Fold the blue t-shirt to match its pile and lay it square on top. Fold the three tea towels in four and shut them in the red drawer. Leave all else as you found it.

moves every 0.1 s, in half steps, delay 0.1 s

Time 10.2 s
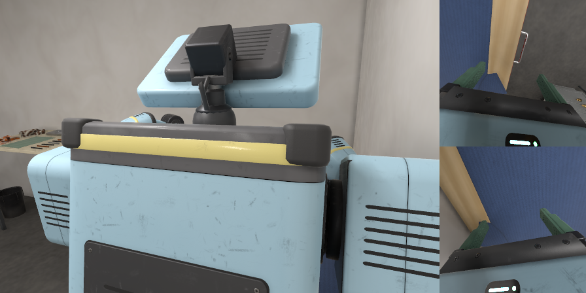C517 R572622476500600499406500535110e592585404 L454608500500600499406500535110e394556451

hold
L510492505502500499500
L526478515505502497500
L540466523511502495500
L547460527513502494500
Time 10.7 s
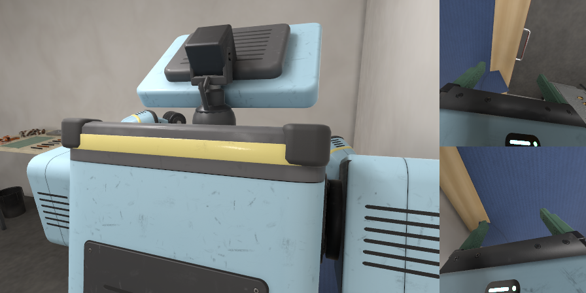C517 R571622476500600499406500535110e592585404 L459604503502600504407500536110e397555453

L552456531513504494500
L559452535515504493500
L564448536516504492500
L567444536516504492500
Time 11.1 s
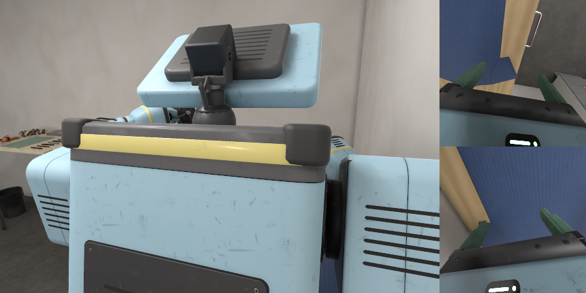C517 R571622476500600499406500535110e592585404 L472593510507599514408501539110e406551457

L569440540517504494500
L570440542519504493500
L573438542518504491500
L572440541518506491500
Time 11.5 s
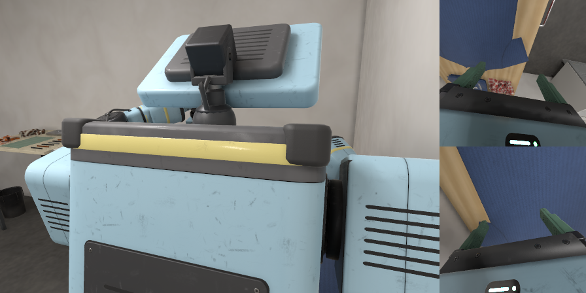C517 R572622476500600499406500535110e592585404 L485582518512596525409501541110e415547459

L570440542518506491500
L569440540518504491500
L567440536518504491500
L562446537517504494500
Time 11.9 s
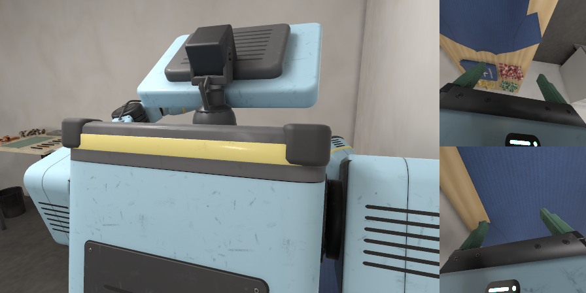C517 R572622476500600499406500535110e592585404 L503567528521590538411501545110e433540461

L558450533516504495500
L554454530515502493500
L547458527513502494500
L541464524511502495500
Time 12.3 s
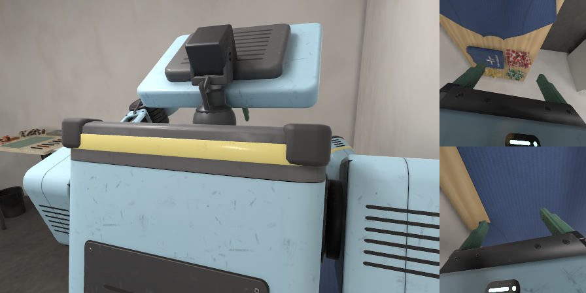C517 R572622476500600499406500535110e592585404 L515556534525585547412500548110e448535458

L527476517510502496500
L510490505
L501498502
hold
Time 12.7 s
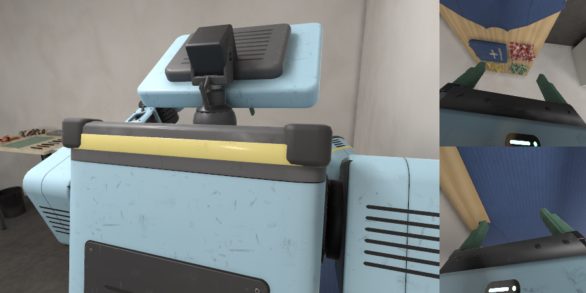C517 R571622476500600499406500535110e592585404 L519553537527582550412500548110e452533457

hold
L502500499499500498500
L503500498498500497500
L508500498498498492500
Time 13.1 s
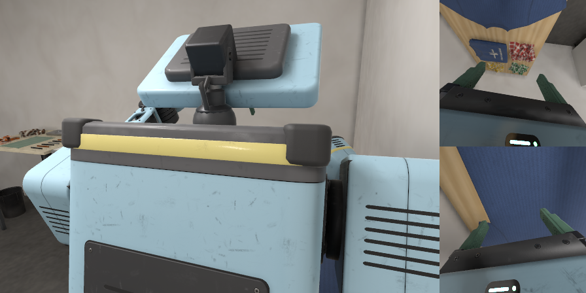C517 R572622476500600499406500535110e592585404 L519553536528582549412501548110e452533457

L517500497497498488500
L526500493496496482500e494498501
L533498489493496476500e491498501
L537492487489494471500e491502501
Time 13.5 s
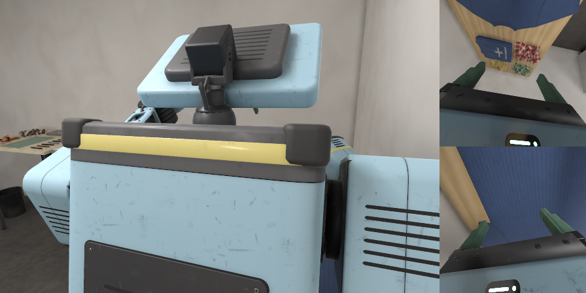C517 R572622476500600499406500535110e592585404 L524553535538580547412515545110e451534457

L540492485486494466500e490506504
L545488482483492461500e488508503
L550484479479490454500e484508505
L553480475475490452500e483508503
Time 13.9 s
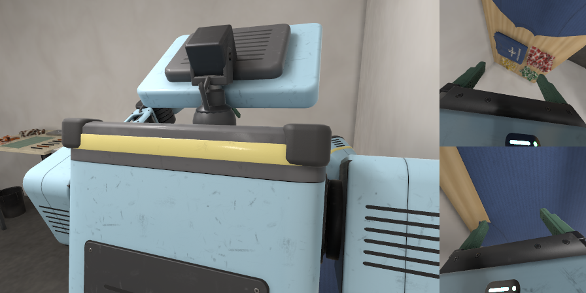C517 R572622476500600500406500535110e592585404 L533551531554573541417541537110e450534458

L551476471470490448500e481510507
L549464470464488445500e482510504
L547464469457486442500e481512507
L544456468452486440500e480512505
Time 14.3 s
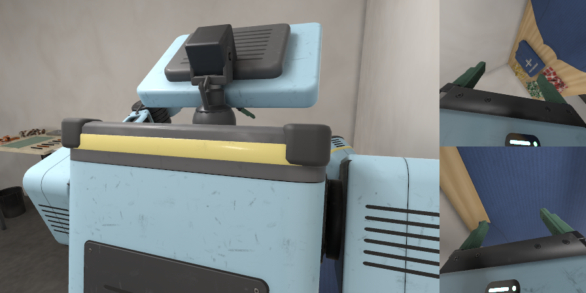C517 R571622476500600499406500535110e592585404 L546543524580552530443582510110e445537459

L536450471444486438500e480512505
L528442473438486437500e477512505
L518444480431486437500e475516506
L509440485425486435500e477514505
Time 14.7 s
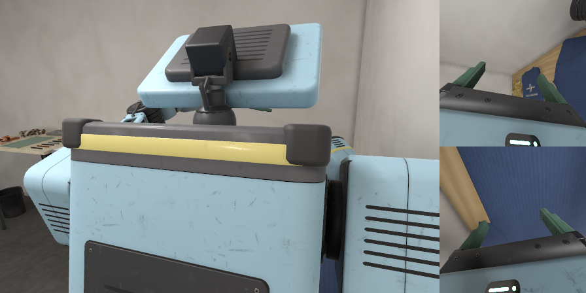C517 R571622476500600499406500535110e592585404 L552533519594527523481593469110e442539460

L499442494421488436500e476514503
L489446502414490436500e476516503
L481458514408490437500e474520504
L473466521405490436500e474518504
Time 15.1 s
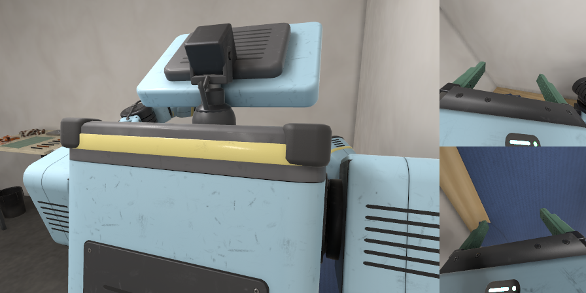C517 R571622476500600499406500535110e592585404 L550519519596492528528543414110e435542461

L464478529403490437500
L456492536400490437500
L453510543399490438500
L450530545397488439500
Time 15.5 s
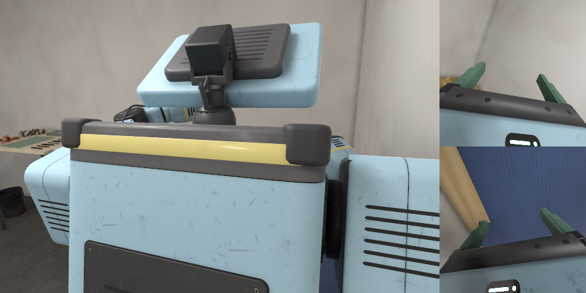C517 R572622476500600499406500535110e592585404 L542517525586478546537467413110e430544461

L449548543398486440500
L447566540399484442500e474514500
L448584530400480444500e473510498
L448596518400476448500e475510497
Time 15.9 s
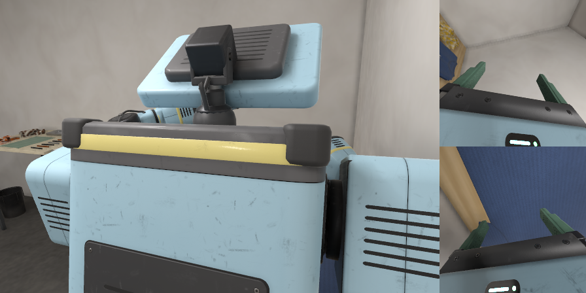C517 R571622476500600499406500535110e592585404 L529532535569493572509402481110e423549461

L449606508404474453500e474510495
L449616494406470457500e476510496
L450622479409466462500e476510496
L452618464415464468500e476508496
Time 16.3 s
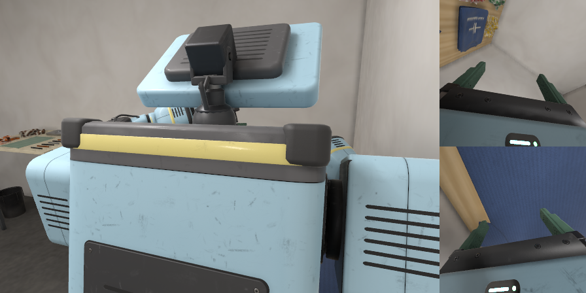C517 R572622476500600499406500535110e592585404 L519554534556525579477413543110e419551461

L451618450418462473500e478510495
L452612438422460480500e481510495
L452600429428460486500e481506495
L449596421431460491500e481508495
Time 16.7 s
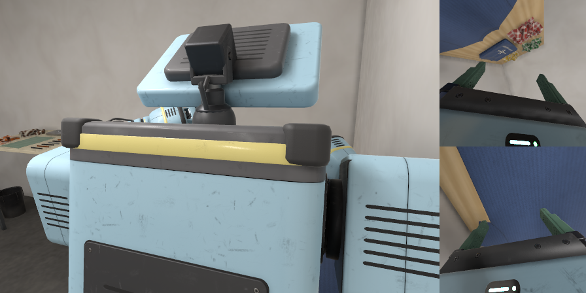C517 R571622476500600500406500535110e592584404 L508579522541562567446457572110e413553459

L450580418437462496500e482506494
L452570414443464502500e485504495
L453562416447466505500e486506497
L455550419453468508500e488506496
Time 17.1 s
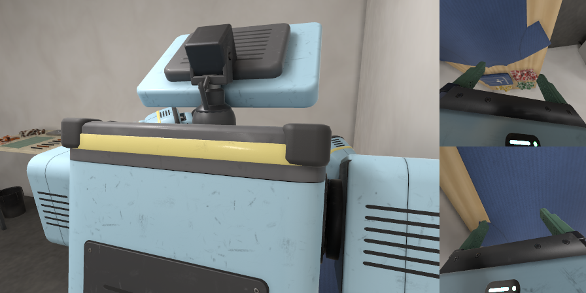C517 R571622476500600499406500535110e592585404 L495598501524589538423494563110e408555458

L456538424460470511500e488504496
L460528431465474512500
L464526438468478513500
L467516445474480511500
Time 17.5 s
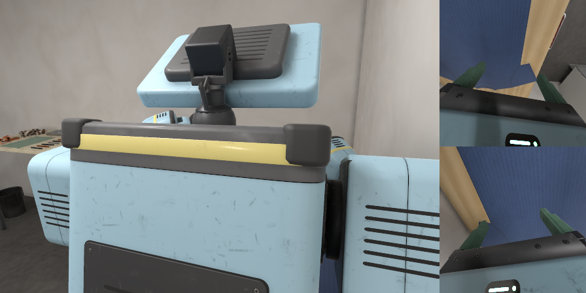C517 R571622476500600499406500535110e592585404 L486605485510598515411502546110e406557457

L472512454478484511500
L477508462482488509500
L482504471486490508500
L487504480491494505500
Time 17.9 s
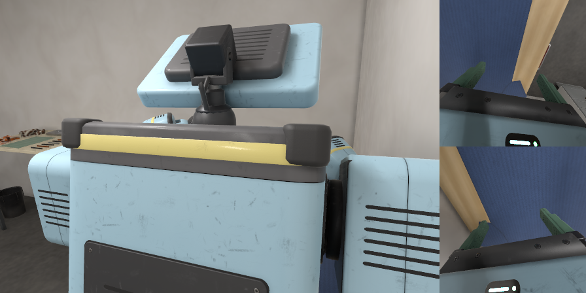C517 R571622476500600499406500535110e592585404 L480607476501600502407500536110e404557457

L494502490495498503500
L498500497
hold
L500500500
hold
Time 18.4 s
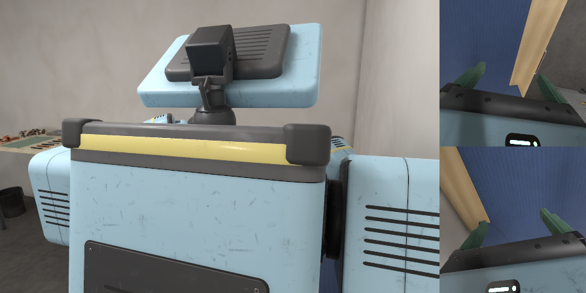C517 R572622476500600499406500535110e592585404 L479607475500600500406500535110e404558456

hold
B492500500
B478500500
B464500500
B452500500
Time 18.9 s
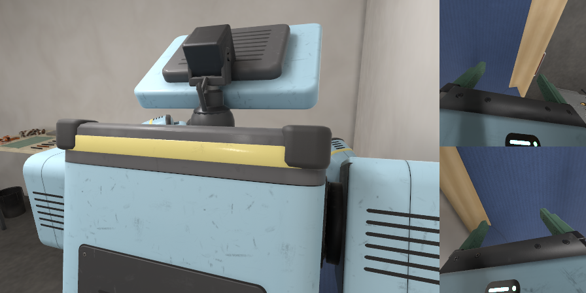C517 R569623469500600499406500535110e589585396 L476607468500600499406500535110e401558448

B446500500
B446500500
B452500500
B463500500
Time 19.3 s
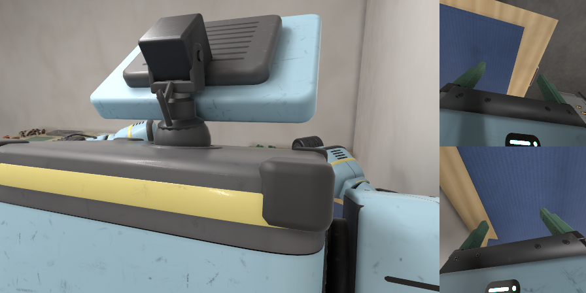C517 R560622445500600500406500535110e581585374 L468607444500600500406500535110e393558427

B478500500
hold
B499504500
B497509500
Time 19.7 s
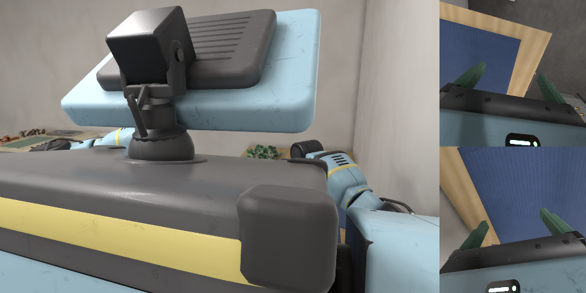C517 R558622441500600500406500535110e578585369 L466607440500600500406500535110e390557421

B493515500
B489520500
B487524500
B485528500
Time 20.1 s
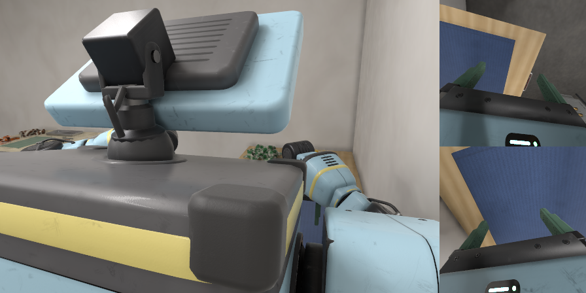C517 R549622439500600500406500535110e569585368 L456607438500600500406500535110e381557420

B483531500
B482533500
B482534500
B482535500
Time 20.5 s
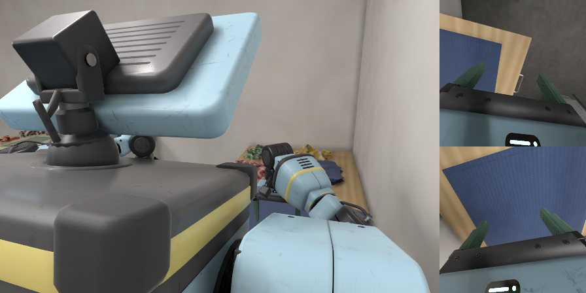C517 R532622437500600499406500535110e553585366 L440607436500600500406500535110e365558418

B482535500
B483534500
B484531500
B485528500
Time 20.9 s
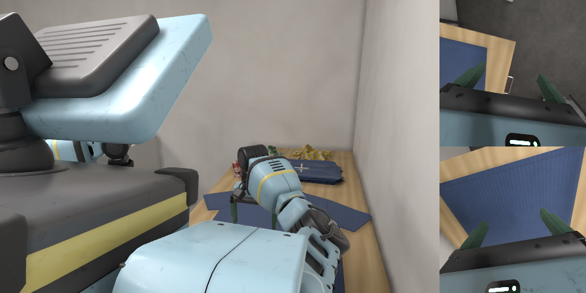C517 R515622435500600499406500535110e536585364 L423607434500600500406500535110e348558416

B487525500
B489521500
B492515500
B495510500
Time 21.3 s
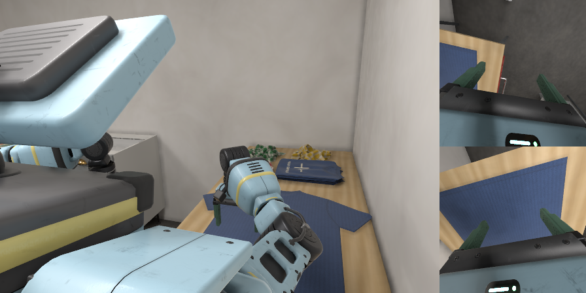C517 R505622434500600499406500535110e527585362 L413607433500600500406500535110e339558415

B498505500
hold
B500502498
B500505496
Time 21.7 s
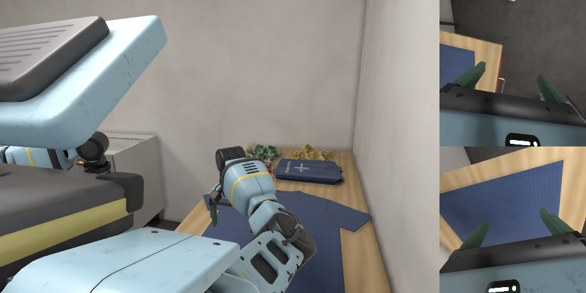C517 R504622434500600499406500535110e524585362 L411607433500600500406500535110e336558414

B500508495
B500510493
B500512491
B500514490
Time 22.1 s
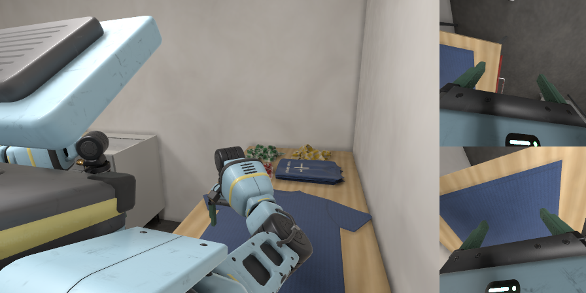C517 R503622434500600499407500537110e522585362 L410607434500600500407500537110e335558417

B500516489
B500518487
B500520485
B500521484
